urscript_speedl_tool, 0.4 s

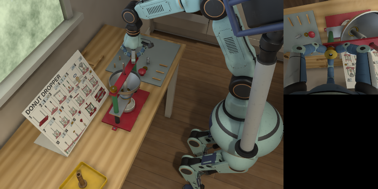R -39 873 959, -1 100 0, -87 -1 -50, 26, tips 0 -20 131, 18 11 131, -19 11 131. Base. Camera 1120, 0 77 64, 100 0 0

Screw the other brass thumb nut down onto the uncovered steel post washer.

speedl(in_tool([0.003, -0.002, 0.001, 0.01, 0.01, 1.94]), a=5)
rq_move(235)
set_thumb([0.000, 0.000, 0.000])
set_index([0.000, 0.000, 0.000])
set_middle([0.000, 0.000, 0.000])
set_base([0.000, 0.000, 0.000])
